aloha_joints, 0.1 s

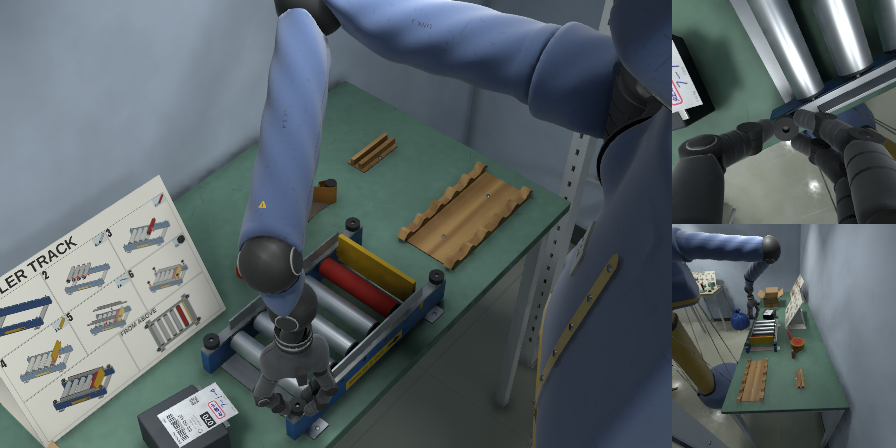R joints 87 28 -120 121 -65 -18 -29, 537 -92 94, 0 -1 -100, -87 -49 0, 18, tips 0 -21 176, 15 20 178, -15 19 177. Torso joints 879. Base. Camera 296 779 1460, 14 -68 -72, -98 -20 1
[1.518, 0.483, -2.090, 2.115, -1.134, -0.320, -0.502, 0.12, 0.000, -0.021, 0.176, 0.015, 0.020, 0.178, -0.015, 0.019, 0.177, 0.879, 0.000, 0.000, 0.000]

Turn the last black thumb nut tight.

[1.496, 0.503, -2.059, 2.116, -1.151, -0.332, -0.077, 0.03, 0.000, -0.011, 0.172, 0.015, 0.012, 0.175, -0.015, 0.012, 0.175, 0.880, 0.000, 0.000, 0.000]
